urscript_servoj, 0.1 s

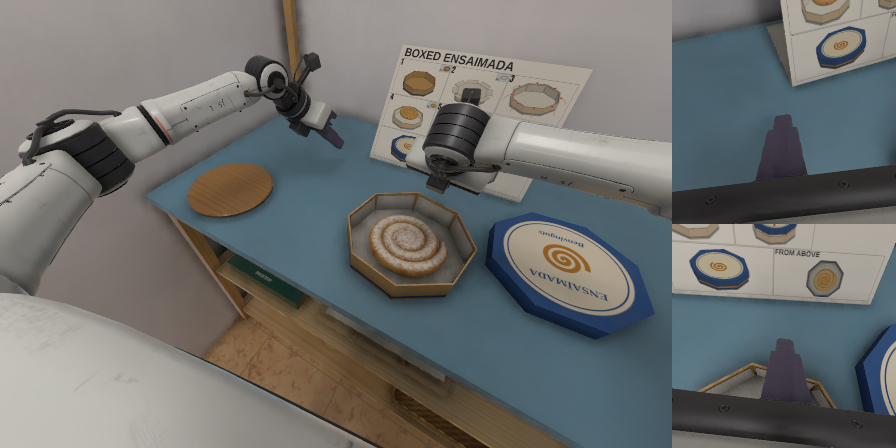R joints 95 12 -97 86 -127 81 94, 629 -34 88, 66 -12 -74, -22 -97 -5, 0. L joints 79 44 -72 73 -100 55 8, 712 245 86, 59 -31 -74, -36 -93 11, 0. Torso joints 323. Base. Camera 144 29 430, 62 24 -74, 36 -93 0
servoj([1.6544, 0.2070, -1.7009, 1.5071, -2.2196, 1.4191, 1.6343]) # right
rq_move(255) # right
servoj([1.3735, 0.7668, -1.2619, 1.2661, -1.7416, 0.9548, 0.1323]) # left
rq_move(255) # left
set_torso([0.323])
set_base([0.000, 0.000, 0.0000])

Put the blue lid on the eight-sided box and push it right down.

servoj([1.6544, 0.2078, -1.7014, 1.5098, -2.2202, 1.4204, 1.6359]) # right
servoj([1.3735, 0.7689, -1.2622, 1.2701, -1.7442, 0.9538, 0.1359]) # left
set_base([-0.013, 0.001, -0.1176])
